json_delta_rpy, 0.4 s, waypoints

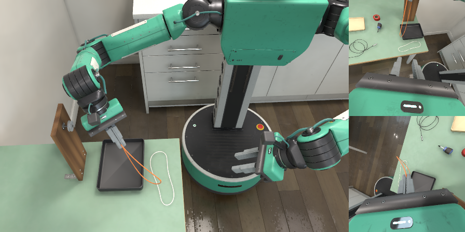R 558 -471 295, 31 39 -87, 52 -84 -19, 0. L 626 -143 324, -19 -67 -71, -96 27 1, 30. Camera 997 -299 1021, -60 -2 -80, -3 100 0

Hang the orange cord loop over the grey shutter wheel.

{"right": {"position": {"x": -53.9, "y": -93.7, "z": 19.5}, "rotation": {"roll": -17.3, "pitch": 14.9, "yaw": -20.0}}, "left": {"position": {"x": 0.1, "y": 0.0, "z": -0.2}, "rotation": {"roll": 0.0, "pitch": -0.1, "yaw": 0.0}}}
